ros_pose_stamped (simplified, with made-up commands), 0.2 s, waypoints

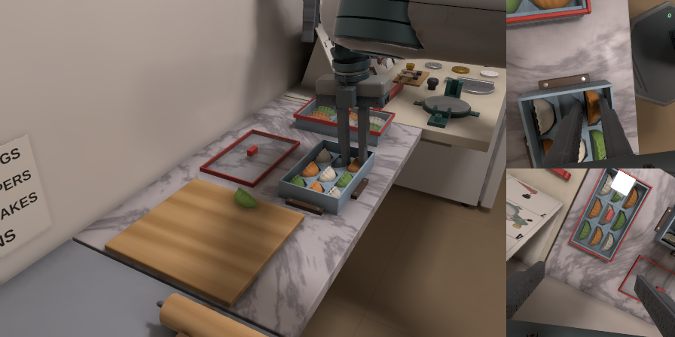R 611 -409 225, 0 0 -100, 0 100 0, 128. L 490 -178 28, -14 4 -99, -94 31 14, 23. Camera 533 654 473, 17 -85 -50, -98 -19 0
right_pose: {position: {x: 0.6109, y: -0.4090, z: 0.2247}, orientation: {x: 0.000, y: -1.000, z: 0.000, w: 0.001}}
right_gripper: {position: 0.1280}
left_pose: {position: {x: 0.4898, y: -0.1778, z: 0.0278}, orientation: {x: 0.584, y: -0.809, z: -0.058, w: 0.043}}
left_gripper: {position: 0.0234}

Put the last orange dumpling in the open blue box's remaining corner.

right_pose: {position: {x: 0.6109, y: -0.4089, z: 0.2248}, orientation: {x: 0.000, y: -1.000, z: 0.000, w: 0.001}}
left_pose: {position: {x: 0.4916, y: -0.1780, z: 0.0338}, orientation: {x: 0.584, y: -0.809, z: -0.058, w: 0.043}}
left_gripper: {position: 0.0233}
